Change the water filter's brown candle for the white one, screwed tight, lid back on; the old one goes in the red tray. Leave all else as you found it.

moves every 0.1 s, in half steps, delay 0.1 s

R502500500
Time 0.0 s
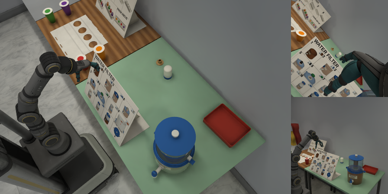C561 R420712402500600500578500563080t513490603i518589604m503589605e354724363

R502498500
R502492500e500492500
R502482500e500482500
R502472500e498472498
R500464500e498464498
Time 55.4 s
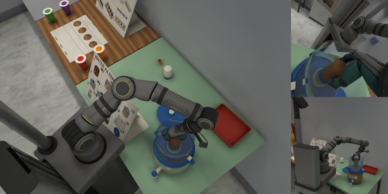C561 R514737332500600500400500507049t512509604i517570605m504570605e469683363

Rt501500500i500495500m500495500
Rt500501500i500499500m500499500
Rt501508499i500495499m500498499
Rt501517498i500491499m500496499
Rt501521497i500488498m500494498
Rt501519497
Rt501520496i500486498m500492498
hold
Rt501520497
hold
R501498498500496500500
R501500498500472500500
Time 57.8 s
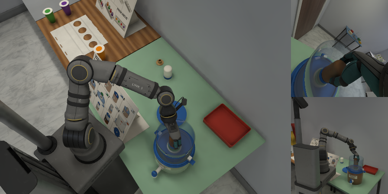C561 R514737332500600500543500410043t512512604i518567605m503566605e428656364

R502496501501372498500
R502500501500394500500e480456376
R502502501500418500500
R502500501500436500500
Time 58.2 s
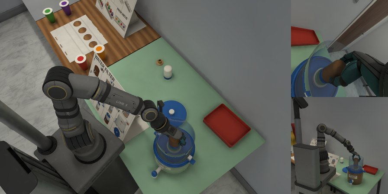C561 R514737332500600500593500464042t513512605i518567605m503566605e423647342

R502498501500440500500
R500500500500442500500
R502500501500444500500
R502498501500448500500
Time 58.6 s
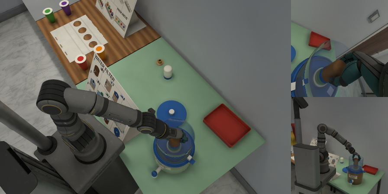C561 R514737332500600500600500500042t513512604i518568605m503566605e424646333

R502498501500448500500
R501498503501448498500
R499500502501434498500
R499500502500408500500e547506443
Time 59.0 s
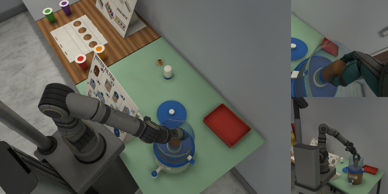C561 R514737332500600501595500533042t513512604i518568605m503566605e427646330

R499500502500382500500e562518400
R500498500500370500500e568538362
R500498500501368498500
R501498498501368498500
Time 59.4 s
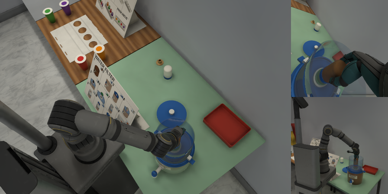C561 R514737332500600500549500587042t512512604i518567605m503566605e439652309

R500498500500368500500
R500498500497368501500e595572462
R500500500497370501500
R501500498500370500500e588560515
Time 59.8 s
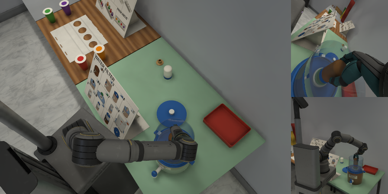C561 R514737332500600500467500594042t513512604i518568605m503566605e455665299

R501500498500370500500
R501498498498368499500
R500498500497378501500e548530542
R500494500497400501500
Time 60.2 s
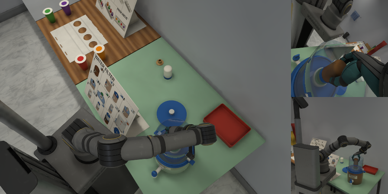C561 R514737332500600501408500539042t513512604i518568605m503566605e468674304

R499494502497424501500t501519496i498486498m502493499
R499492502500444500500
R499494502500460500500
hold
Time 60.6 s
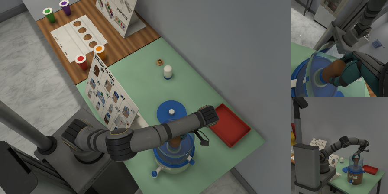C561 R514736332499600500400499492043t513512604i517568605m504566605e470674308

R500496500498492499500
hold
hold
hold
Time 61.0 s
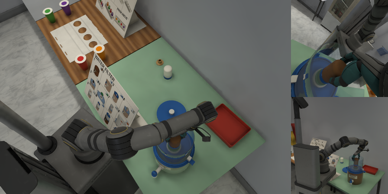C561 R514735332499600500401499486043t513512604i517567605m504566605e470674308

R501490503500528500500
R501482503500556500500e488490492
R500470500501588498500e477482480
R500464500501604498500e464472474
